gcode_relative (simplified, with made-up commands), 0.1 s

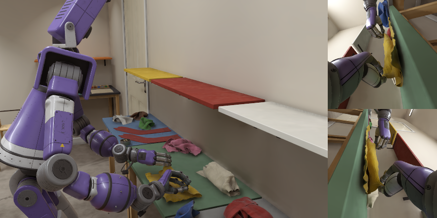R 440 -252 55, 93 0 -38, 17 88 44, 0, tips 15 41 122, 22 55 125, 4 53 124, -12 50 122. L 455 -13 55, 95 0 -31, -11 94 -34, 0, tips 16 -42 122, 21 -56 125, 4 -55 125, -13 -53 122. Base. Camera 17 -1287 605, 31 93 -22, 95 -32 -2

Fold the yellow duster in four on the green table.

T1 G91 G1 X-4.7 Y-0.2 Z-2.8 A0.0 B-0.2 C0.0 S0.0
T2 G91 G1 X-3.2 Y-0.6 Z-3.2 A0.4 B-0.5 C0.0 S0.6
